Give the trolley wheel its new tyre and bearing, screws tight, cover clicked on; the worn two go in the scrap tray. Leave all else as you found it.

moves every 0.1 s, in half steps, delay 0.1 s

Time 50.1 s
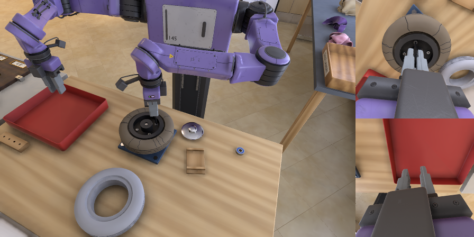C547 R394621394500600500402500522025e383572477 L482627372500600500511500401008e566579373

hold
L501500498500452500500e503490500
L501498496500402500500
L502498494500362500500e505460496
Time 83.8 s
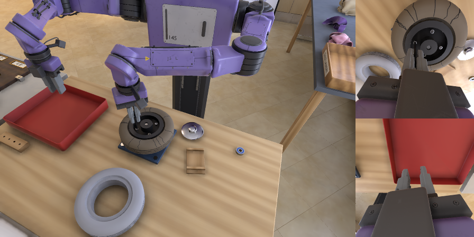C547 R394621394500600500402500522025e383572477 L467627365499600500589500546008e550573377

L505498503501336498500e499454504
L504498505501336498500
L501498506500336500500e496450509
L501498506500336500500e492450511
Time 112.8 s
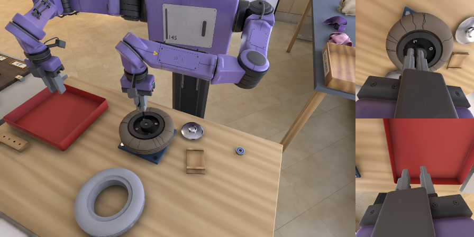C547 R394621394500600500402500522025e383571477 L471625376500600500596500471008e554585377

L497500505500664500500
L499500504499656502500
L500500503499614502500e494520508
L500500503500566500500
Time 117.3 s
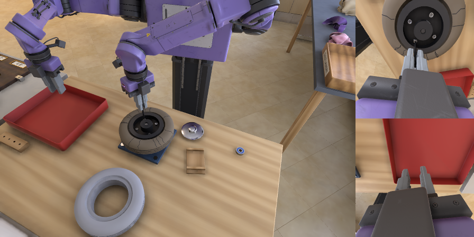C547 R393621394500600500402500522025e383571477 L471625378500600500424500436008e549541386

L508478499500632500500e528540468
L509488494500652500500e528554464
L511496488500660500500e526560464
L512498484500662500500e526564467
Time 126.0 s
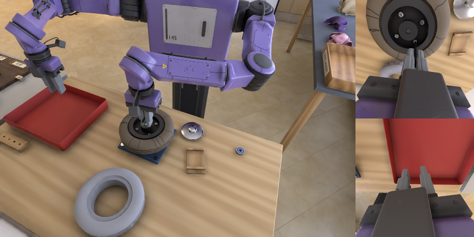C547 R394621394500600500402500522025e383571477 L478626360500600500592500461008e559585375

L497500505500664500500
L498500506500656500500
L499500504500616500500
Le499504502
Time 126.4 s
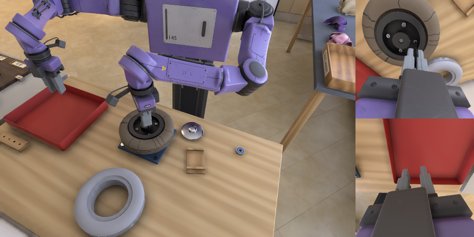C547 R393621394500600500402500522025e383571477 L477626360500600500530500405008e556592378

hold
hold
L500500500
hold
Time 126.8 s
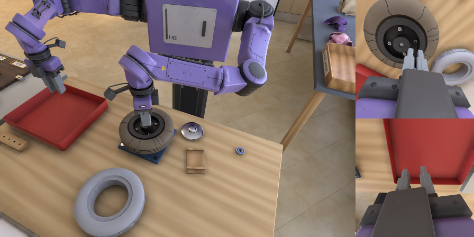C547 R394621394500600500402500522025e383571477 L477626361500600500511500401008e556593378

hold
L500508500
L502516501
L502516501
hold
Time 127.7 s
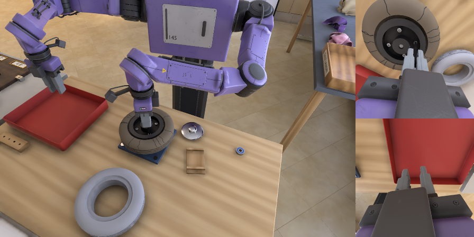C547 R394621394500600500402500522025e383571477 L477628361500600500512500401008e557594378

L502498494500362500500
L503498492500344500500e514460488
L505498493500338500500e511458488
L505498496500336500500e514462490
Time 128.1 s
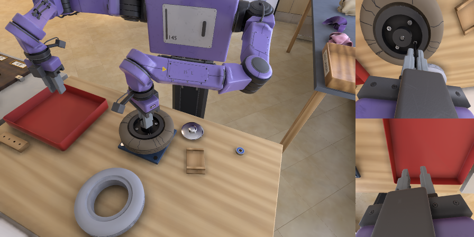C547 R394621394500600500402500522025e383571477 L477628360500600500574500432008e558589376

L505498496500336500500
L507498497500336500500e511454491
L507498500500336500500
L507498500500336500500e512454494
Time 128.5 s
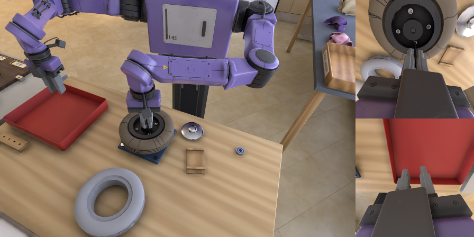C547 R394621394500600500402500522025e383571477 L478628359500600500599500515008e560582375

L506498502500336500500
L506498502500336500500e507452497
L505498503500336500500e506452499
L504498505500336500500
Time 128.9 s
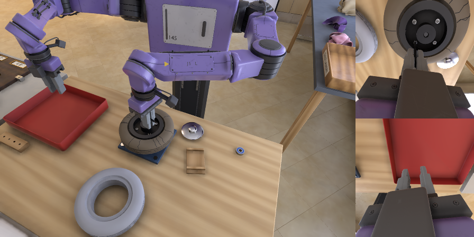C547 R394621394500600500402500522025e383572477 L479628360500600500551500586008e562574374

L503498507501336498500e498450503
L501498506501336498500
L500498507501336498500e490452507
L498498506500334500500
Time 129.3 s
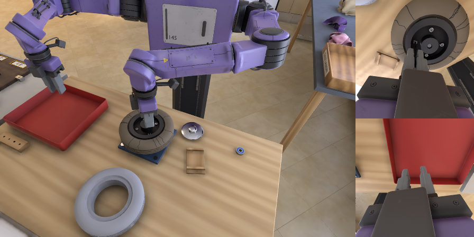C547 R394621394500600500402500522025e383571477 L479628361500600500465500594008e562566374

L497498505500334500500e489450512
L496498502500334500500
L496498502500336500500e481450516
L494498501500336500500
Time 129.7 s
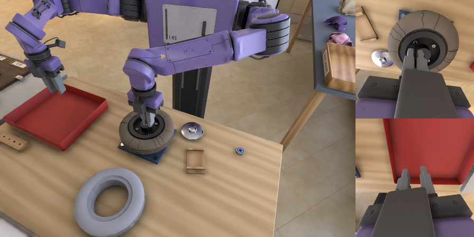C547 R394621394500600500402500522025e383571477 L479628361500600500405500531008e560558376

L496498499500336500500e479450522
L497498498500344500500
L498492496500386500500
L500486497500442500500e493478510
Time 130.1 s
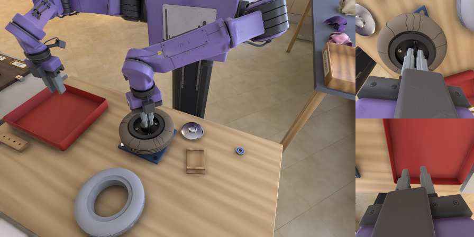C547 R394621394500600500402500522025e383572477 L478628361500600500415500448008e557550379

L501484498500520500500e508504496
L503490502500586500500e516526484
L506496502500632500500e522542479
L507498500500654500500
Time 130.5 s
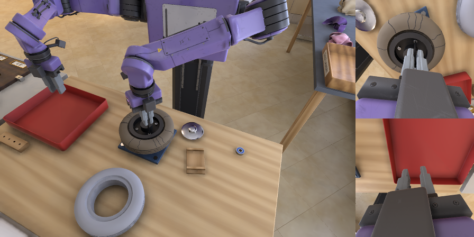C547 R394621394500600500402500522025e383571477 L478626361500600500410500457008e557549380

L506500499499660502500e522550479
L507500497499662502500e520556480
L505500496500664500500
L506500495500664500500e513558485
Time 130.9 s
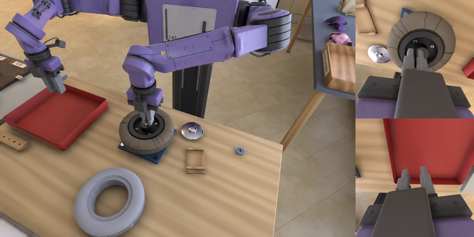C547 R394621394500600500402500522025e383571477 L479626361500600500409499540008e560556376

L503500495498664499500e508554489
L502500494500664500500e507560490
L500500493499664502500
L500500493500664500500e501556496
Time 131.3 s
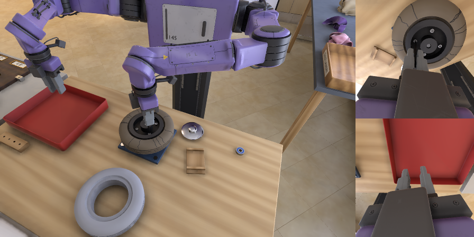C547 R394621394500600500402500522025e383571477 L479626361500600500474500597008e562565374

L499500494500664500500
L498500496500664500500e494554501
L495500497499664502500
L494500498499664502500e495550504
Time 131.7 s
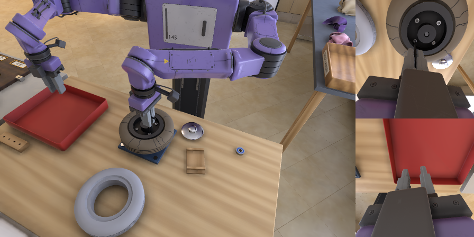C547 R394621394500600500402500522025e383571477 L479626360500600501559499581008e562573374

L494500498499664502500e489546505
L496500499500664500500e487552508
L494500501500664500500
L496500502500664500500e487548511
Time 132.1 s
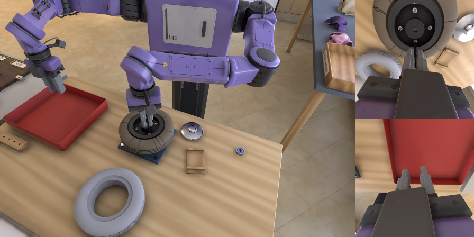C547 R394621394500600500402500522025e383571477 L478626359500600501600500505008e560581375

L495500504499664502500
L497500505499664502500e486546512
L498500506499664502500e485548514
L498500506500656500500
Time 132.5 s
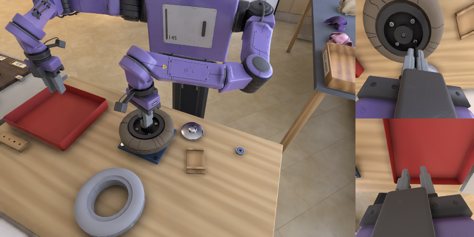C547 R394621394500600500402500522025e383571477 L477626360500600500566500425008e558588376

L499500504500614500500
L502500501500566500500
L500500500
hold
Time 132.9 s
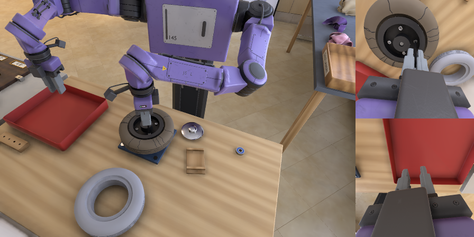C547 R393621394500600500402500522025e383572477 L477626360500600500513500401008e556593378

L500500500500504500500
hold
hold
hold
L502508501
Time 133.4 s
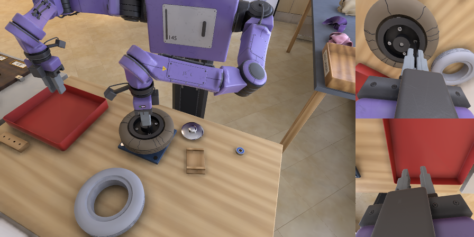C547 R394621394500600500402500522025e383572477 L477626360500600500510500401008e556593378

L502514501e499514504
L502514501e499514504
Le499512504
hold
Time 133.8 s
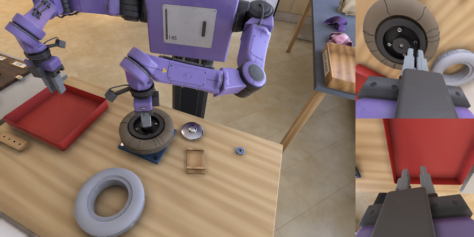C547 R394621394500600500402500522025e383571477 L477628361500600500510500401008e556595378

hold
hold
L501500498500450500500
L500500497500400500500e508470489
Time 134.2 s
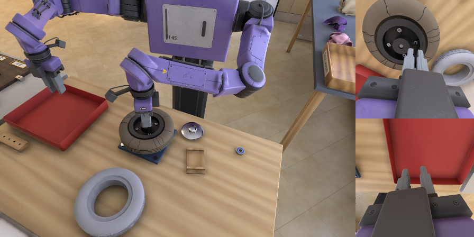C547 R394621394500600500402500522025e383571477 L477628361500600500511500401008e556596379

L502500494500360500500e512464487
L502500494500346500500
L505500493500340500500e515458486
L505500496500336500500e517456487
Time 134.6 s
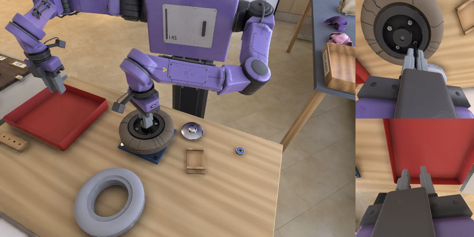C547 R394621394500600500402500522025e383571477 L477628360500600500573500432008e558591377

L507498497500336500500e511454488
L507498497500336500500e510454490
L506498499501336498500
L506498502500336500500e507454493
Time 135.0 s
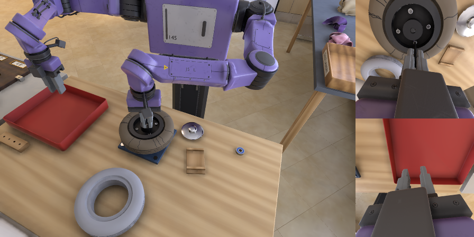C547 R394621394500600500402500522025e383571477 L478628359500600500599500514008e560584375

L506498502500336500500
L506498502500336500500e509454494
L505498503500336500500
L504498505501336498500e504452501
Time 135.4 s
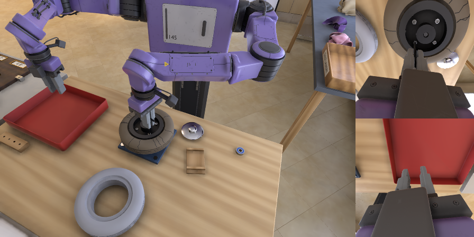C547 R394621394500600500402500522025e383571477 L479628360500600500551500586008e562576374

L502498504501336498500
L501498506500336500500e498454503
L499498504500336500500
L498498506500334500500e494450508
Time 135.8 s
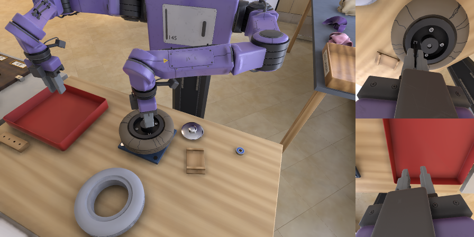C547 R393621394500600500402500522025e383571477 L479628361500600500465500594008e562568374

L497498505500334500500
L498498503500336500500e486448512
L496498502500336500500
L494498501500336500500e483450517
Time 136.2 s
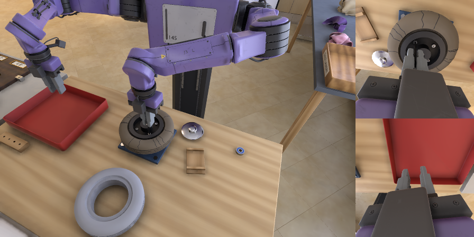C547 R394621394500600500402500522025e383571477 L479628361500600500405500531008e560560376

L496498499500336500500
L497498498500344500500e480454520
L497492498500384500500
L500484497500440500500
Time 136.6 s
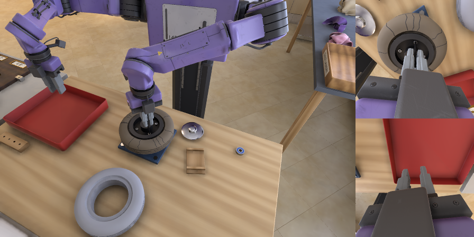C547 R394621394500600500402500522025e383571477 L478628361500600500415500448008e557551379

L500484500500520500500e507502497
L504490501500588500500e517526487
L506496502500632500500e521542481
L507500500500652500500
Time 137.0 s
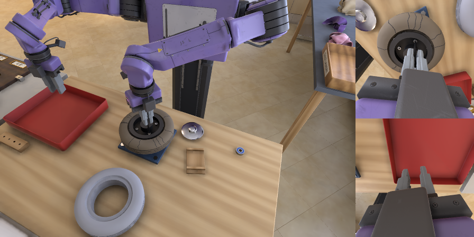C547 R394621394500600500402500522025e383571477 L478626361500600500410500457008e557550379

L506500499500660500500e521552481
L506500499500662500500
L505500496500664500500e516558484
L505500496500664500500
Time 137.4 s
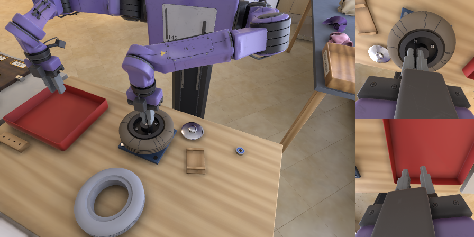C547 R394621394500600500402500522025e383571477 L479626361500600500409500540008e560558376

L505500493500664500500e510558490
L503500492500664500500e503556492
L502500494500664500500e506558495
L499500494499664502500
